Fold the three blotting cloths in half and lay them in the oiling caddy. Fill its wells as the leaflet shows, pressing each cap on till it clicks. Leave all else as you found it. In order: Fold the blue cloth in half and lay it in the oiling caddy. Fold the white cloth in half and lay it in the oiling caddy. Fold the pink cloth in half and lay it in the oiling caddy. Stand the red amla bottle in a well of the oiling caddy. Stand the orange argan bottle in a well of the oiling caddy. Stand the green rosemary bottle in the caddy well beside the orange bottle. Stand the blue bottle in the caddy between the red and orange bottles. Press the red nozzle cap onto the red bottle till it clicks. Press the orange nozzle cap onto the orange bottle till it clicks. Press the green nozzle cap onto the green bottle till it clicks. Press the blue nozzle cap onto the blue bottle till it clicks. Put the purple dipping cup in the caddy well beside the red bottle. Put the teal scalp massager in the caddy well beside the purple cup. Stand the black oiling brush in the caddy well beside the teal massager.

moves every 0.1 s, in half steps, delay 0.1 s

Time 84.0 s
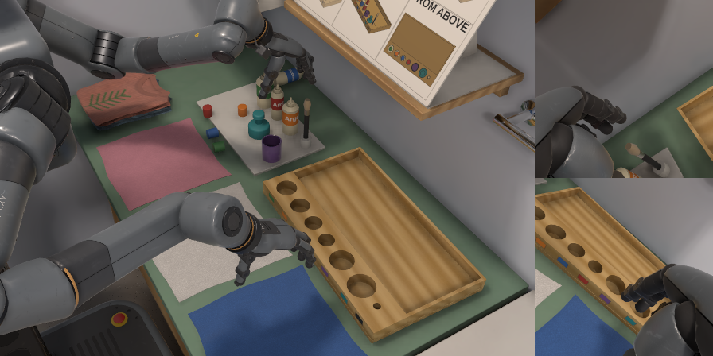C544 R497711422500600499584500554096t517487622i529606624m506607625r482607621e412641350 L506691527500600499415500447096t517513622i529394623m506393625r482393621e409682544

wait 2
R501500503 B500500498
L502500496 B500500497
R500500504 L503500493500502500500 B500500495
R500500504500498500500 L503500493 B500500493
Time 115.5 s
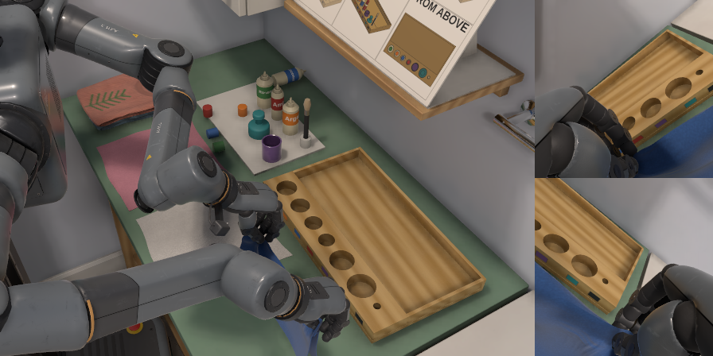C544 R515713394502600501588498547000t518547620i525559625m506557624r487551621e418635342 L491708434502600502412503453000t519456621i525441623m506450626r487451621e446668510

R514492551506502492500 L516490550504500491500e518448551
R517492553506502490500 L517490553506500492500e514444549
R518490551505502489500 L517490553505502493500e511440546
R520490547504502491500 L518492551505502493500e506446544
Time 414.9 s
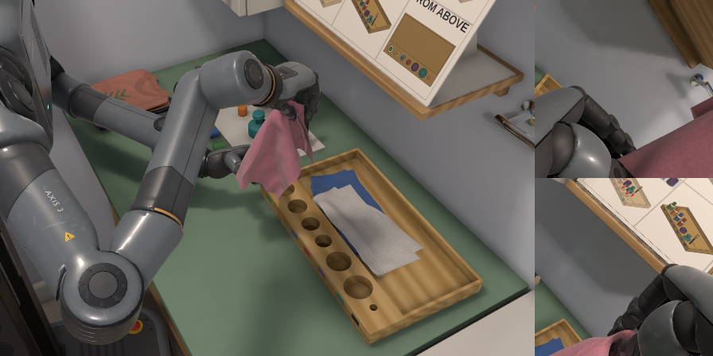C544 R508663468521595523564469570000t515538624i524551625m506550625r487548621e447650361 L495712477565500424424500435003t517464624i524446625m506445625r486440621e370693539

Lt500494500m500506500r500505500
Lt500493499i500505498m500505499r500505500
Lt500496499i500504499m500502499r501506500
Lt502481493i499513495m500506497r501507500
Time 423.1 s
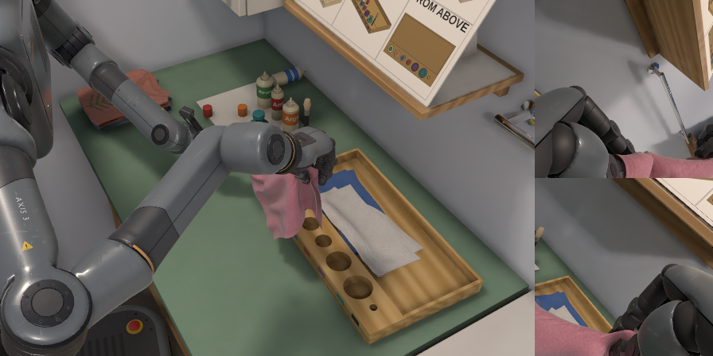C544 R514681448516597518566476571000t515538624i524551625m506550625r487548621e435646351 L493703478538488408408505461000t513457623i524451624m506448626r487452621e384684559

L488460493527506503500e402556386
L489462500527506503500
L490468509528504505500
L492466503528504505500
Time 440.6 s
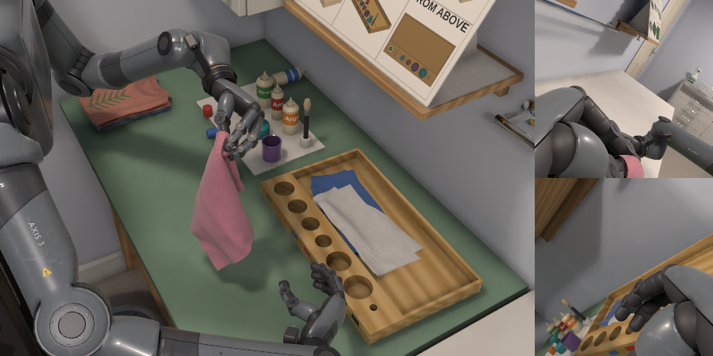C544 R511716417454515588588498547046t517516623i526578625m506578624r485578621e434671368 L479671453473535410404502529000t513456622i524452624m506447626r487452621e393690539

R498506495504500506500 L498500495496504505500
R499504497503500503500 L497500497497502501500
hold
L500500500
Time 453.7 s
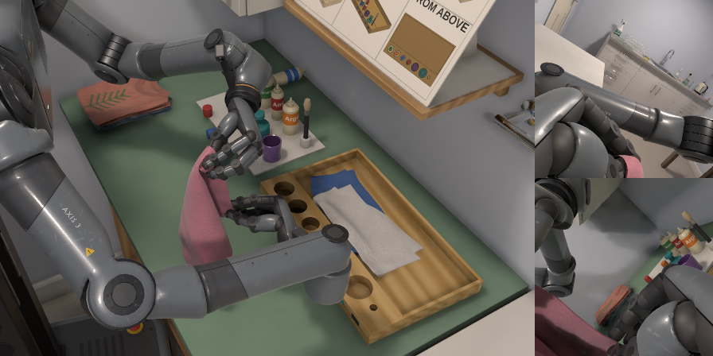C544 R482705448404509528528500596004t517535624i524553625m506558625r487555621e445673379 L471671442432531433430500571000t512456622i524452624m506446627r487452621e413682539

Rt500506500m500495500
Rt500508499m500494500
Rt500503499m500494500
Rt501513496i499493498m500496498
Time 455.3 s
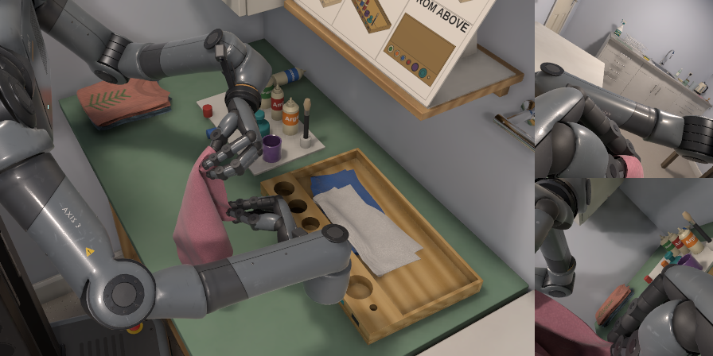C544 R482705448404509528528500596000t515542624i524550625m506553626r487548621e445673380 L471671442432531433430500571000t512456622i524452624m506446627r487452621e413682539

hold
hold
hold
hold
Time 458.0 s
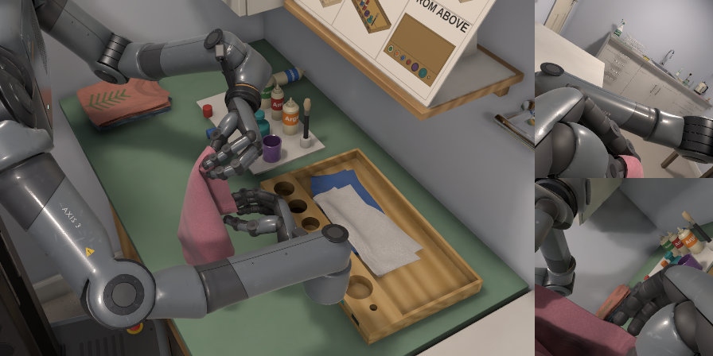C544 R482705448404509528528500596035t517521623i526572625m506573624r485572621e445673379 L471671442432531433430500571000t512456622i524452624m506446627r487452621e413682539

R497500501
hold
R497500503
R497498503
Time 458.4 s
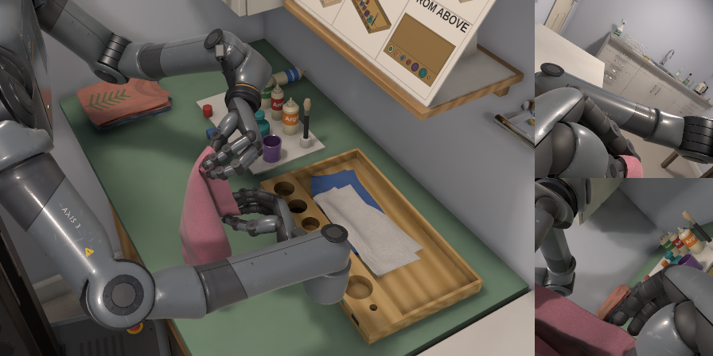C544 R481705449404509528528500596035t517521623i526572625m506573624r485572621e444673379 L471671442432531433430500571000t512456622i524452624m506446627r487452621e413682539

R494500504
R494500504
R494500504
R494500504
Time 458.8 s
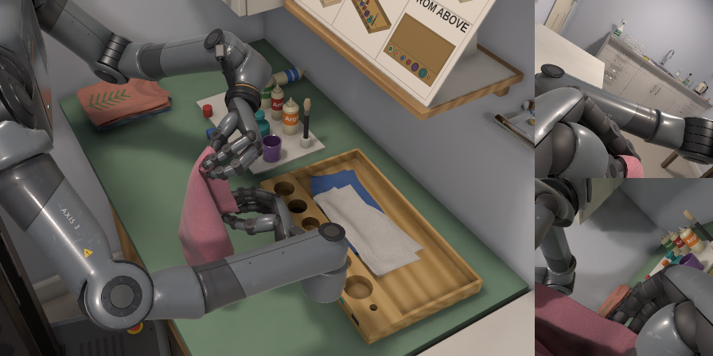C544 R480705449404509528528500596035t517521623i526572625m506573624r485572621e444674379 L471671442432531433430500571000t512456622i524452624m506446627r487452621e413682539

R494500504
R496500505
R497500503
hold
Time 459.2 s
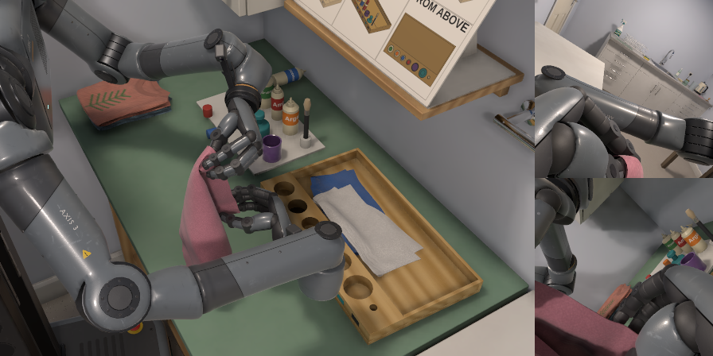C544 R479705450404509528528500596035t517521623i526572625m506573624r485572621e443674379 L471671442432531433430500571000t512456622i524452624m506446627r487452621e413682539

hold
hold
hold
hold
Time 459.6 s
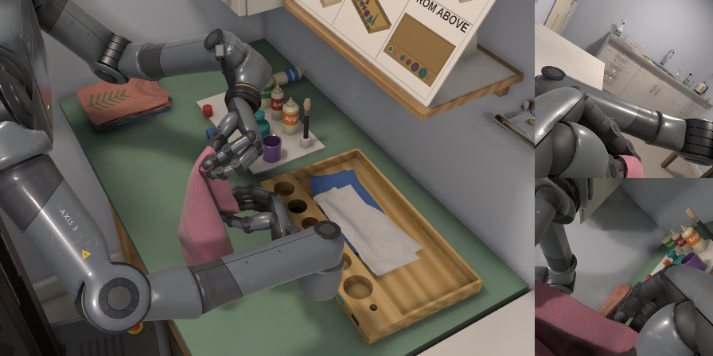C544 R479705450404509528528500596035t517521623i526572625m506573624r485572621e443674379 L471671442432531433430500571000t512456622i524452624m506446627r487452621e413682539

hold
hold
hold
hold
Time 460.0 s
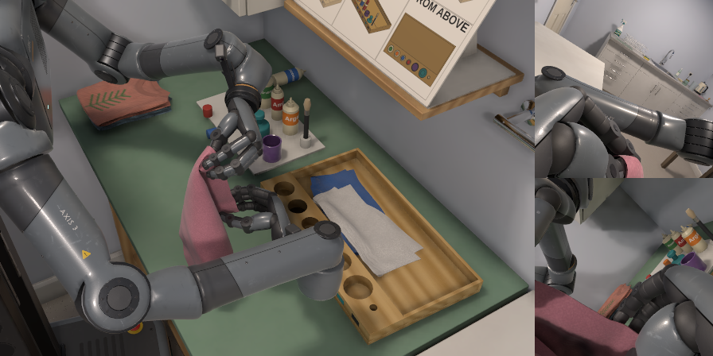C544 R479705450404509528528500596035t517521623i526572625m506573624r485572621e443674379 L471671442432531433430500571000t512456622i524452624m506446627r487452621e413682539

hold
hold
hold
hold
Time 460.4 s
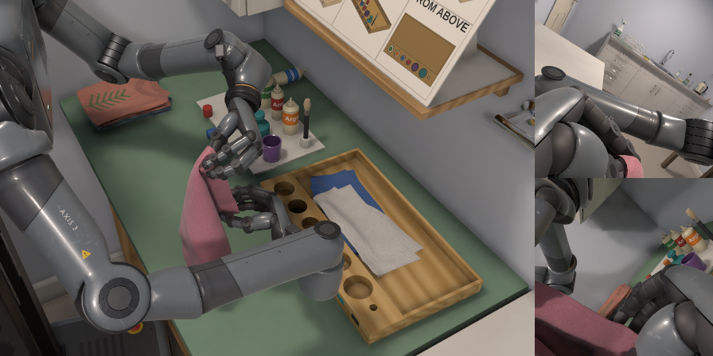C544 R479705450404509528528500596035t517521623i526572625m506573624r485572621e443674379 L471671442432531433430500571000t512456622i524452624m506446627r487452621e413682539

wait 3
Rt500502500i500497500m500498500r500498500
R499500502t500504500i499494500m500496500r500495500
R498500504t500504500m500496500
R497500503t500504500i499494500m500495500r500495500
Rt500504500i499494500m500496500r500495500
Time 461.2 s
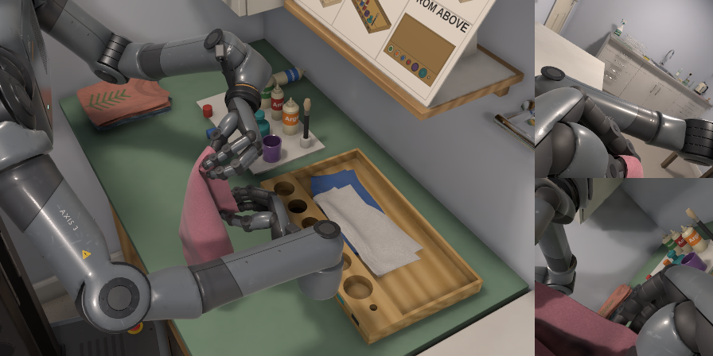C544 R479705451404509528528500596028t517524623i525567625m506569624r486568621e443674379 L471671442432531433430500571000t512456622i524452624m506446627r487452621e413682539

R497500501i499494500m500496500r500495500
R499498502t500504500i499494499m500495500r500495500
Rt500504500i499494499r500495500
Rt500504500i499494500m500495500r500495500
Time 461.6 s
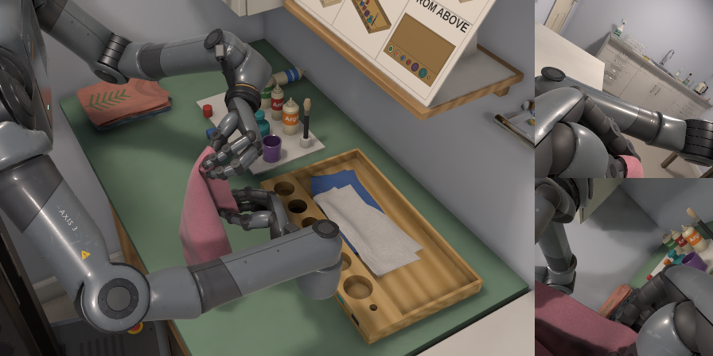C544 R479705451404509528528500596016t517529623i525559625m506563624r486562621e443674379 L471671442432531433430500571000t512456622i524452624m506446627r487452621e413682539

Rt500504500m500495500r500495500
Rt500504500i500496500m500495500r500495500
Rt500504500i500496500m500495500r500495500
Rt500504500m500495500r500495500
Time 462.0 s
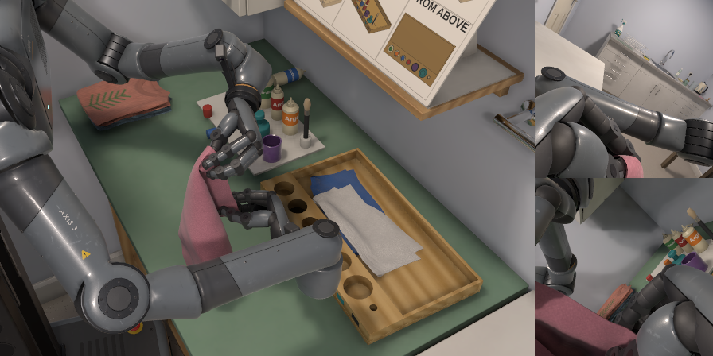C544 R479705451404509528528500596006t517533623i524554625m506558624r487556621e443674379 L471671442432531433430500571000t512456622i524452624m506446627r487452621e413682539

Rt500504500m500495500
Rt500504500i500498500m500495500r500497500
Rt500505500i500495499m500495500r500495500
Rt500505500m500495500
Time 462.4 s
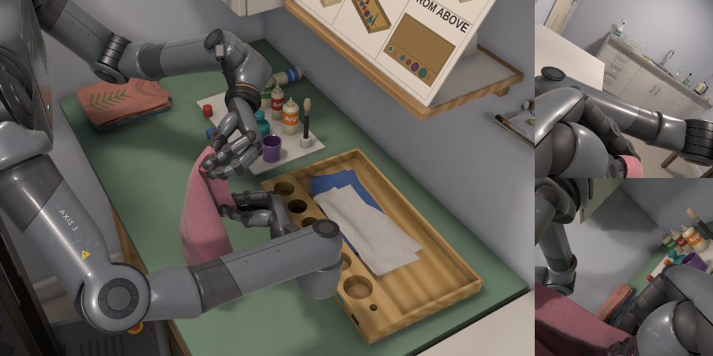C544 R479705451404509528528500596000t517537624i524552625m506552625r487551621e443674379 L471671442432531433430500571000t512456622i524452624m506446627r487452621e413682539

Rt500506500
Rt501511496i499492497m500497498
Rt503525489i499483493m500492495
Rt505538481i498476488m500488493
Rt506540479i498475487m500487493
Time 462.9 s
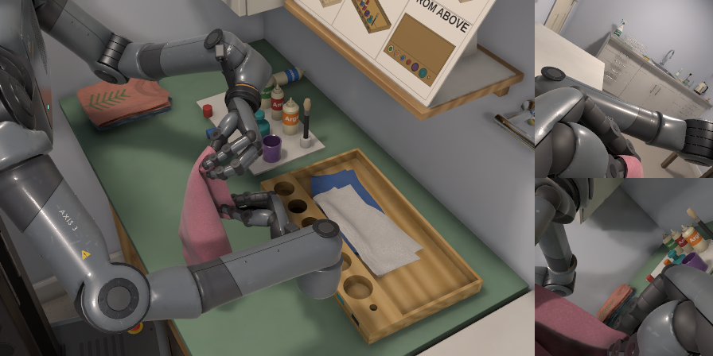C544 R479705451404509528528500596000t516538624i524551625m506550625r487548621e443674379 L471671442432531433430500571000t512456622i524452624m506446627r487452621e413682539

hold
Rt507537480
hold
hold
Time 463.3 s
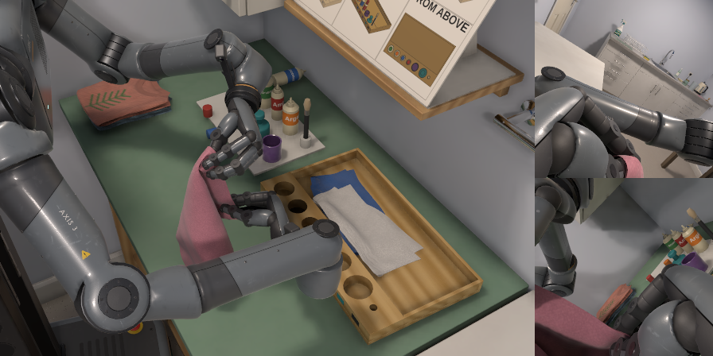C544 R479705451404509528528500596000t515540624i524551625m506550625r487548621e443674379 L471671442432531433430500571000t512456622i524452624m506446627r487452621e413682539

hold
hold
hold
hold
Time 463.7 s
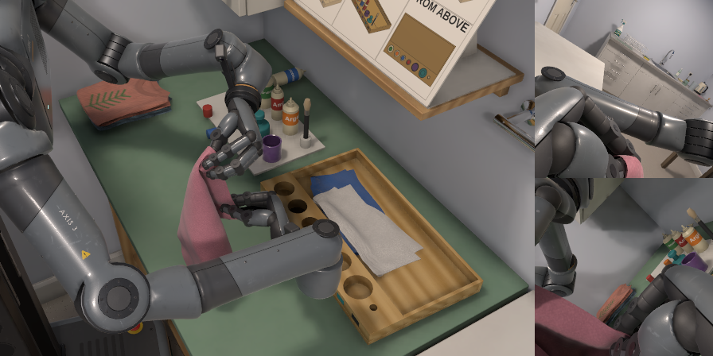C544 R479705451404509528528500596000t515540624i524551625m506550625r487548621e443674379 L471671442432531433430500571000t512456622i524452624m506446627r487452621e413682539

hold
R508498497499500497500 L500500504502498501500
R516494492499500493500 L500500506503496499500
R526490489498498490500 L500500511501492498500
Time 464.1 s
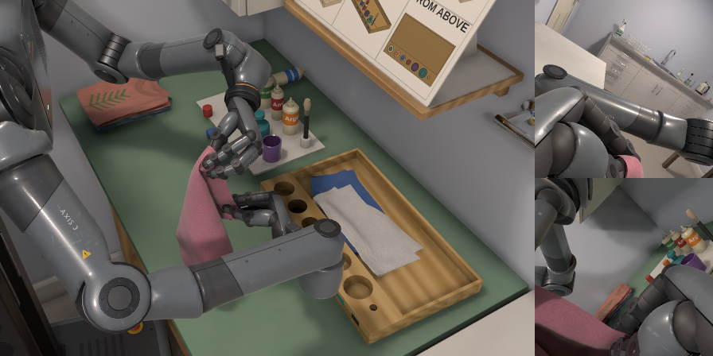C544 R480705451405511528528500596000t515540624i524551625m506550625r487548621e443674379 L472671443433531432429500570000t512456622i524452624m506446627r487452621e413682539

R534486486495496485500 L500500515500486500500
R543482481495496481500 L501500520501482498500
R548480479496496479500 L500500522503482499500
R547478480494496478500 L499500519503480499500
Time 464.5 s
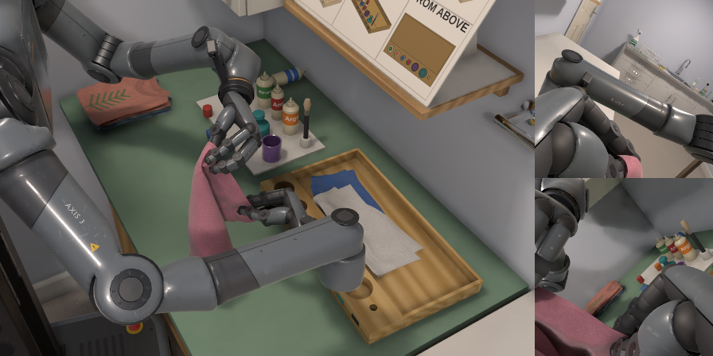C544 R487702447406521526526499597000t515540624i524551625m506550625r487548621e448670379 L472671446440532427422500563000t512456622i524452624m506446626r487452621e408683542

R543478481494496478500 L499500517501480498500
R537480485494496478500 L500500515501480498500
R533480488494494478500e523472497 L501500513503480499500
R528478490493492475500 L502498512503484499500
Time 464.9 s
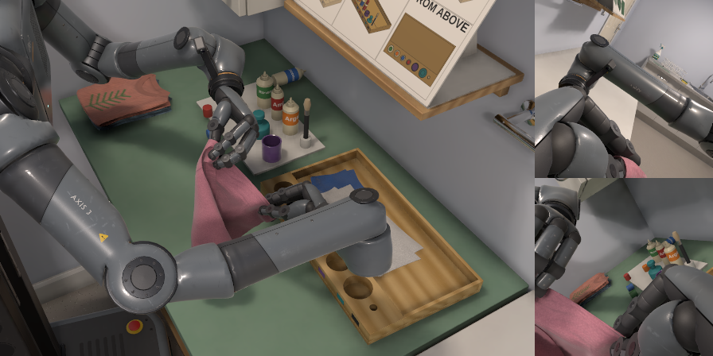C544 R496698443410537522523499597000t515540623i524552625m506550625r487548621e454665380 L473671449453534419414500550000t512456622i524452624m506447626r487451622e401686545

R525478493494492474500 L504498512502488501500r501507497
R525480493494492472500 L502498510504490502500
R523480492494490472500 L502498510504488502500
R522478489494490474500 L502498510503488499500
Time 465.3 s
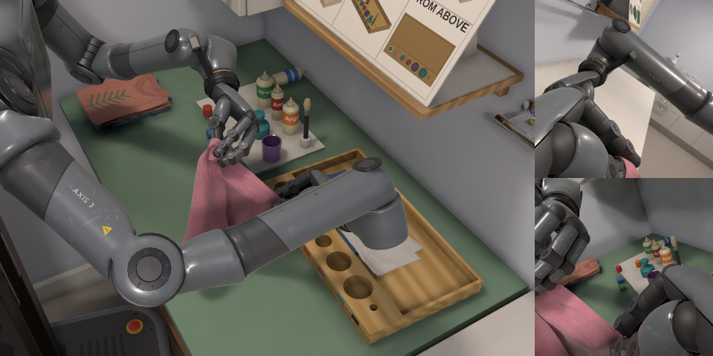C544 R502693442419557513516500599000t515541623i524553626m506550625r487548621e457660378 L475672451462535414409500541000t512456622i524451624m506446626r487449622e398687546

R522480489492490473500 L500500511504488502500
R521480491493492471500 L500500511504488502500r501509496
R521478491494492472500 L500500511504488502500
R519478491494490474500 L498502510506488502500
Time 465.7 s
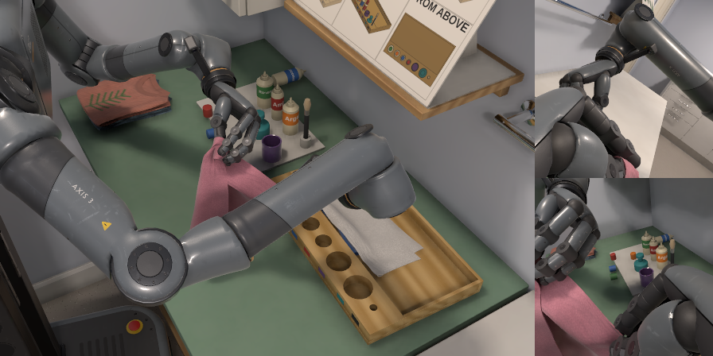C544 R505688441432573504509503600000t517541623i524554626m506550625r487548621e459656377 L477672453470536412406502533000t512456622i524451624m506446626r487448623e395688546

R519480491492490473500 L500502511506486502500
R519480491493492471500 L499502513505486504500
R519478491494492472500 L497504512505488504500
R516478492494490472500i497468485 L498504510506488502500
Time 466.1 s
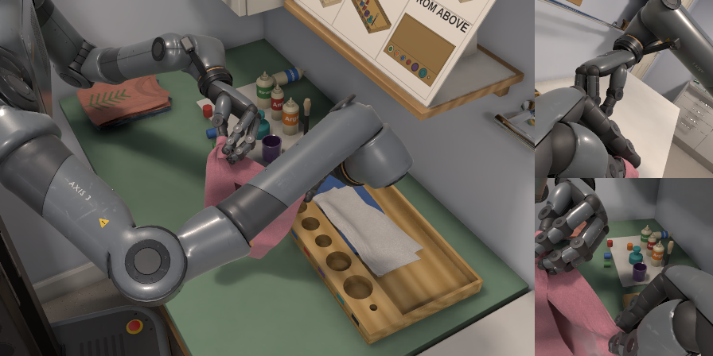C544 R508685441446584496503506600000t519544623i524558627m506549625r487548621e459653374 L478673454477537410403502526000t512456622i524451624m506446627r487447623e392689545

R516478493493490471500 L499504513507486505500
R514478493493492471500 L499506513507486505500
R514476493494492472500t502531482 L498506514507486505500
R514476493496490472500 L497506514507486505500
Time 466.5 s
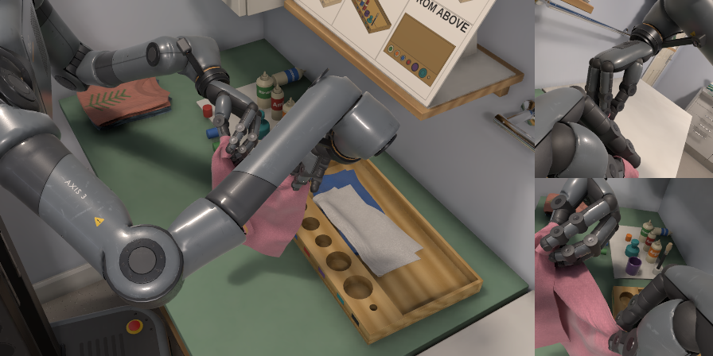C544 R510680441468594488497511599000t520546622i525560627m506548624r487548621e459650372 L480673455485539409402503518000t512455622i524451624m506446627r487446624e389690544

R514476493497488471500 L497508514507484505500
R512478492499488471500 L498510514508484508500
R513476490501488472500 L498508514508486508500
R515476491501488472500 L498510516508486508500
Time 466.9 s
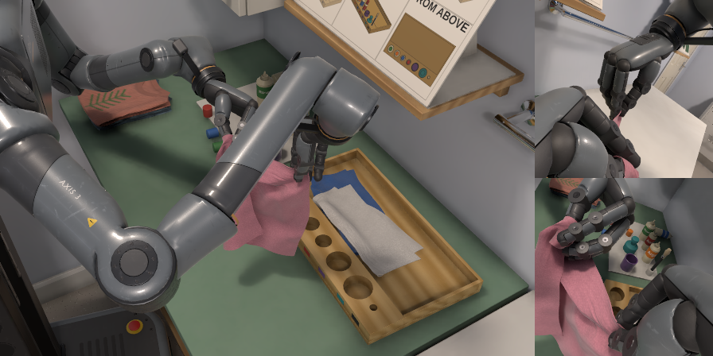C544 R511676442489598485490514599000t522548622i525562628m506546623r487548621e458648369 L481673456493540409401503510000t512455622i524451624m506446627r487445624e387691542

R513476490499488471500t501528483 L498512516510484508500
R513474490499488471500m500493496 L498512516510484508500
R515474491501488472500 L498512516510484508500
R515474489501488470500m500495497 L496514516510484508500
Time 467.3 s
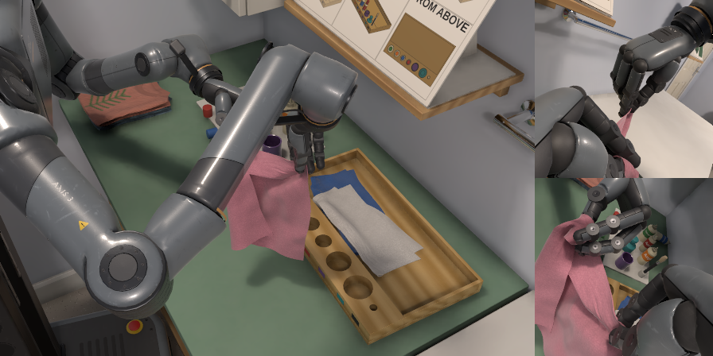C544 R511672442507599485484516597000t522550621i525564628m506543622r487548621e456647366 L482673457499542409400503503000t512455622i524451624m506446627r487445624e385692539

R514474486500488470500 L495516517510484508500
R513472488500488470500 L497516518509484510500
R515472489500488470500t499521486 L497516518509484510500
R516472487500488470500 L497518518509484510500
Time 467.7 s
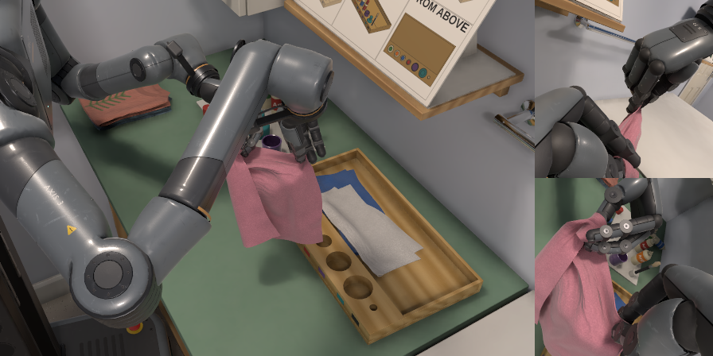C544 R512668443530595489476519595000t523555619i525568628m506541621r487548621e453646363 L484673458507545411400504494000t512455622i524451624m506446627r487445624e383693537

R516472487500490470500 L497520518509484510500
R517474485498492473500 L497520518509484510500
R516476483498492478500t499518488 L495522517508486512500
R515478485499494480500t499517489e488486487 L495522517508488512500
